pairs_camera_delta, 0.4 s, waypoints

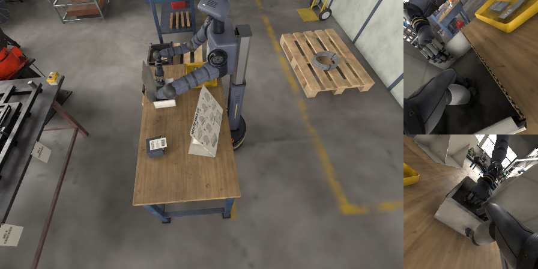R -333 -455 1762, 8 72 68, 9 68 -73, 4, tips 16 40 122, 21 59 124, 4 60 123, -12 61 120, -27 64 109. L -293 -292 1714, 6 50 86, 11 86 -51, 0, tips 34 -65 100, 20 -42 63, 5 -40 64, -10 -37 59, -22 -38 54. Base. Camera 1280, -6 -52 -85

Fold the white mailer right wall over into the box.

R: position x=-2 y=+1 z=-3 rotation rx=-12.3 ry=+1.4 rz=-0.2 grip=-4 thumb thumb_x=+5 thumb_y=+33 thumb_z=-20 index index_x=-1 index_y=-18 index_z=-7 middle middle_x=+0 middle_y=-7 middle_z=-3 ring ring_x=+0 ring_y=-4 ring_z=+0 little little_x=+1 little_y=-2 little_z=-1 | L: position x=+2 y=+9 z=+11 rotation rx=-1.4 ry=+0.3 rz=+0.3 thumb thumb_x=+0 thumb_y=+14 thumb_z=+13 index index_x=+0 index_y=+0 index_z=+0 middle middle_x=+0 middle_y=+0 middle_z=+0 ring ring_x=+0 ring_y=+0 ring_z=+0 little little_x=+0 little_y=+1 little_z=+1 | base forward=+0 left=+0 turn_left=+0.0
